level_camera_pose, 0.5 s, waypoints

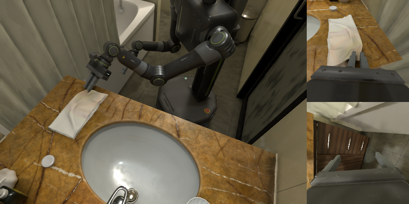R -170 958 932, -45 57 -69, -6 75 66, 110. L -279 700 578, -53 60 -60, -75 0 66, 13. Camera 1527, 3 81 58, 100 -4 0
R458739483455557431494575566110 L430675395447560440425500566013

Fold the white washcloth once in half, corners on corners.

L426677397461559429412501548013
